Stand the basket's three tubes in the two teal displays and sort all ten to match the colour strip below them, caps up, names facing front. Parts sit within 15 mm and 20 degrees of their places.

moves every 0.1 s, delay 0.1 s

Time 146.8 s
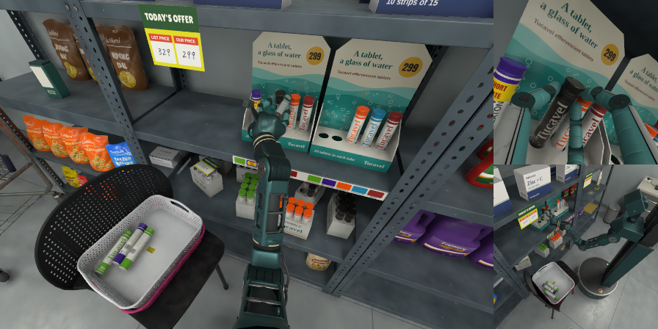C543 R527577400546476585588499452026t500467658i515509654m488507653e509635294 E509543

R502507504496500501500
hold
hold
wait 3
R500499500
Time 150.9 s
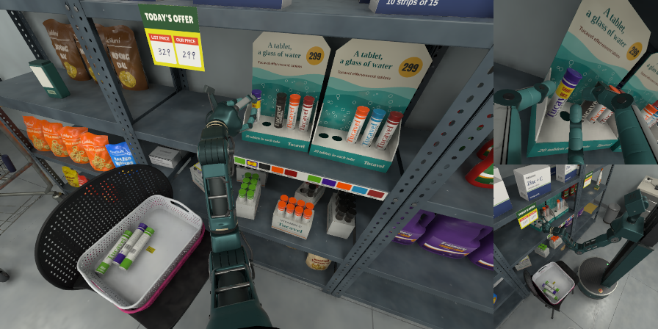C543 R503579401561500579579500439035t500459653i517510652m485509653e490629301 E509543

hold
hold
R506500506499500500500
R511500513
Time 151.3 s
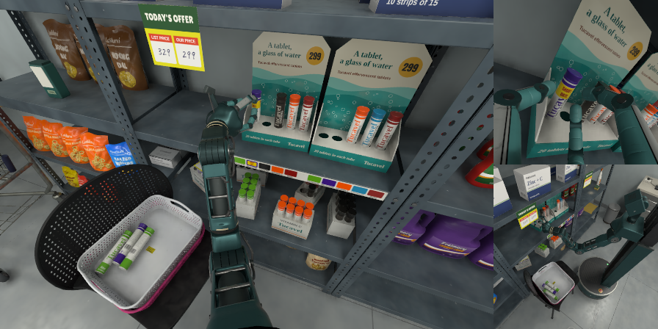C543 R503580401561500579579500439035t500459653i517510652m485509653e490629301 E509543

R513499515
R511499513
R509499512
R508500510
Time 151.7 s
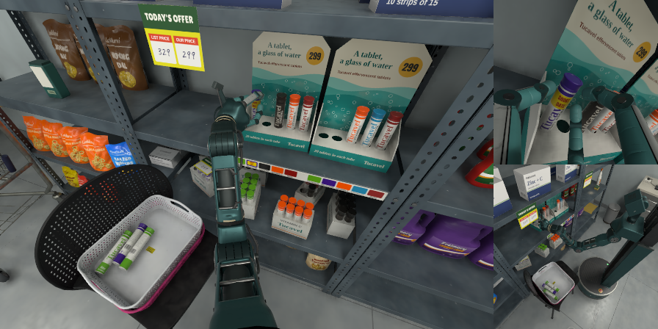C543 R509580408561501579579500439035t500459653i517510652m485509653e493625305 E509543

R505500506
hold
hold
hold
hold
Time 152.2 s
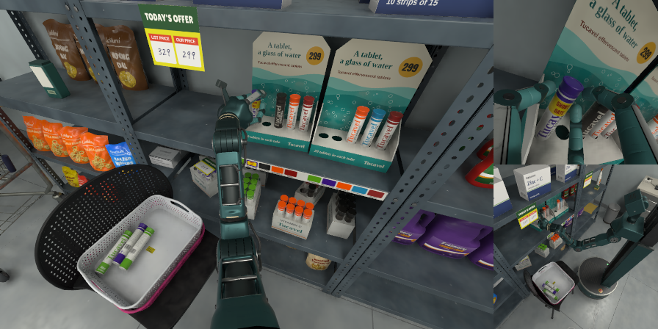C543 R510580409561500579579500439035t500459653i517510652m485509653e494625305 E509543

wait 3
Rt500504502i497498500m504498500
Rt500505501
Rt500506501m504498500
Rt500506501
Rt500506501
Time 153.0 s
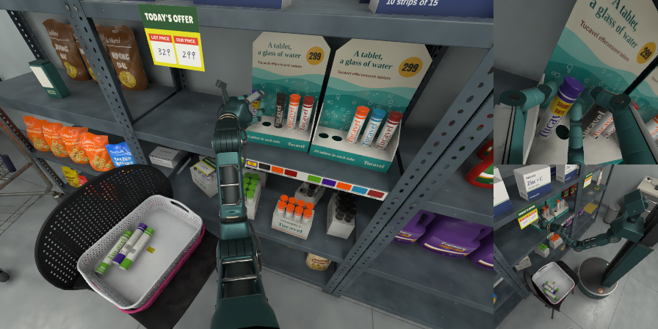C543 R510580409561500579579500439028t500463654i514508653m488507653e494625305 E509543

Rt500506501m503498499
R500500500t500506501m504498498
Ri498499499m505497497
Rt500508499m506497497
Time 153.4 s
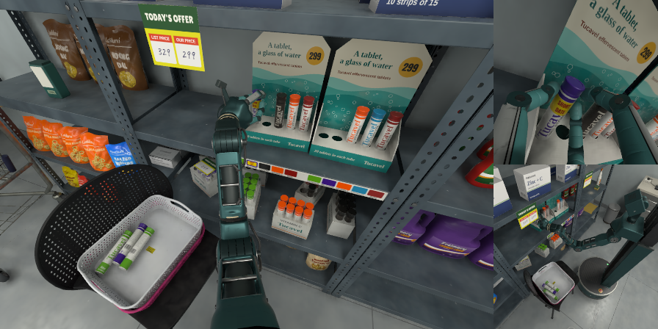C543 R510580409561500579579500439026t500465657i514508653m488507653e494625305 E509543

Rt500508499
Ri497498499m506497497
hold
R499500499
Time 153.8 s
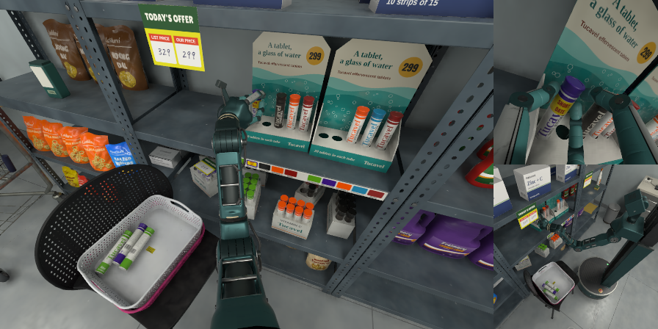C543 R510580409561500579579500439025t500466657i514508653m489506653e494625305 E509543

R497499496503500498500
R495498493507500496500
R495496491511500495500
R496493489512500496500
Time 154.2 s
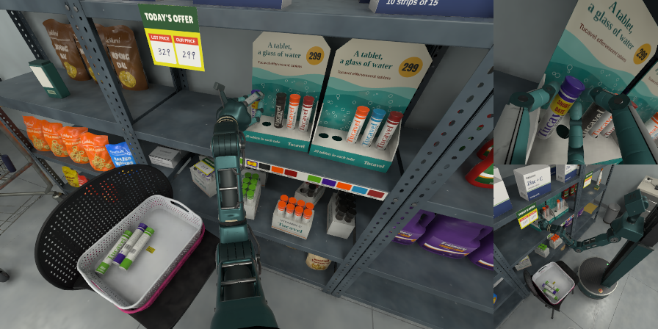C543 R508579407561493579579501439025t500466658i514508653m489506652e493628302 E509543

R497482489510500497500
R499473489506500498500
R506473490503496498500
R514479491501491498500
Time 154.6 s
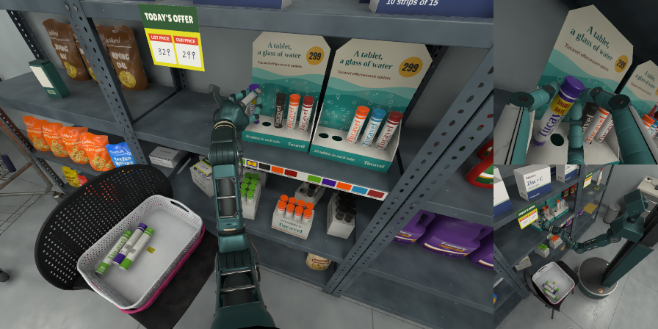C543 R507572403560481577579505439025t500466658i514508653m489506652e493629301 E509543

R523488492500488497500
R525496493499486497500
R518504496500489498500
R510509499500494499500
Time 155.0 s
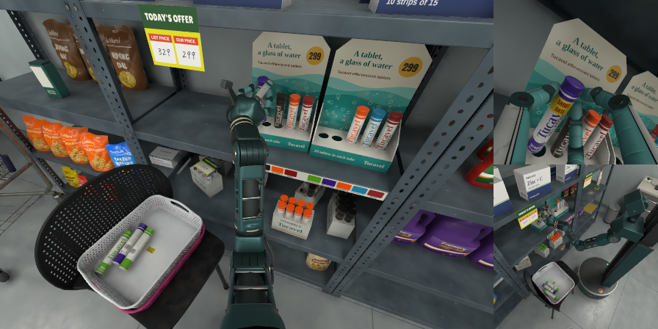C543 R516566400544479587589501455025t500466658i514508653m490506652e505631300 E509543

R504508501
hold
hold
hold
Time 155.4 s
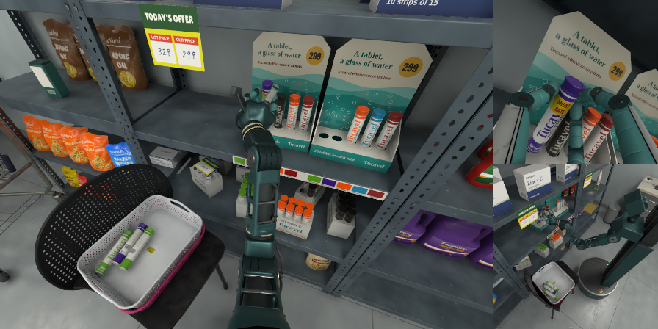C543 R518569400541479589591501458025t500466658i514508653m490506652e506632299 E509543

R499501501502501499500
R499501501503502499500
R499501501503502499500
R499500501503501499500
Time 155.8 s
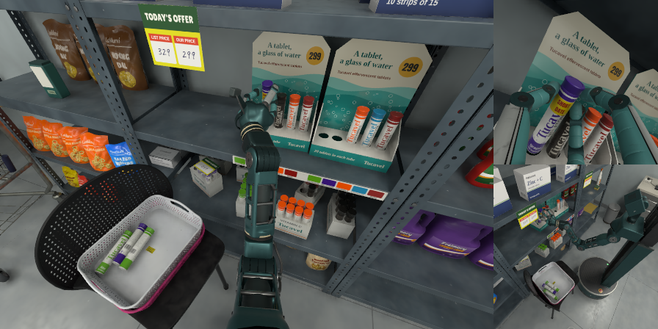C543 R517569400543475587590501456025t500466658i514508653m490506652e505632298 E509543

R500501501
R500502501
R501503500
R500504500
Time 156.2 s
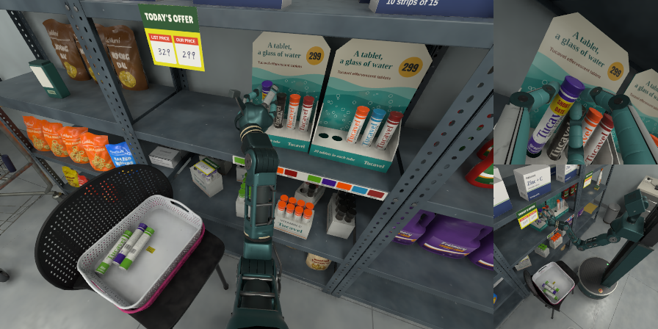C543 R517570401543474586590501456025t500466658i514508653m490506652e505633297 E509543

R500503500
R500502500
R500501499
R500502498
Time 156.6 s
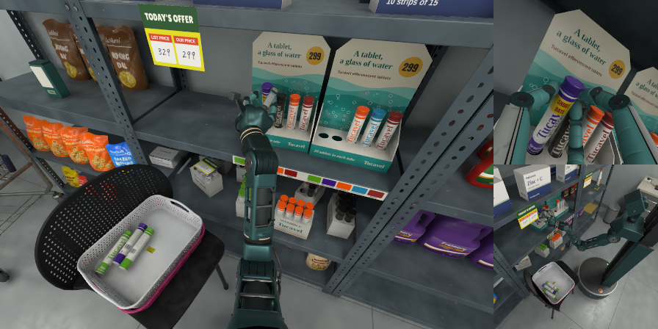C543 R517571401543474586590501456025t500466658i514508653m490506652e505633297 E509543

R500504499
R500506501
R500505502
hold
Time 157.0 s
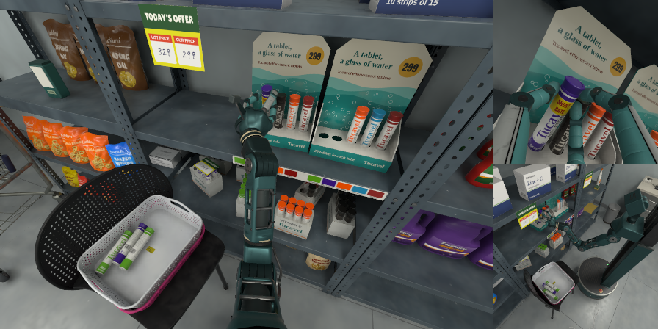C543 R517573401543474586590501456025t500466658i514508653m490506652e505634295 E509543

hold
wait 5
R502505504497500501500
R503511508494500502500
R503514508493500502500
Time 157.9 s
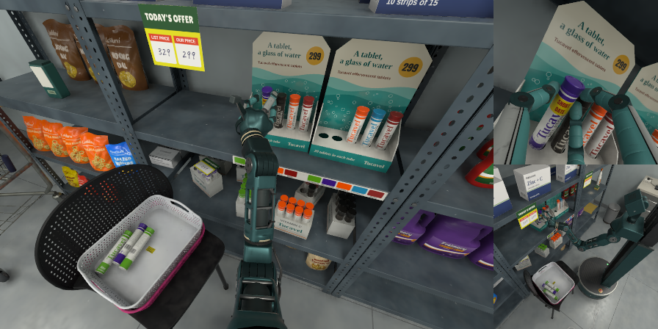C543 R518576403543478588590501456025t500466658i514508653m490506652e506634296 E509543

R502512507494500502500
hold
R501501501499500500500
hold
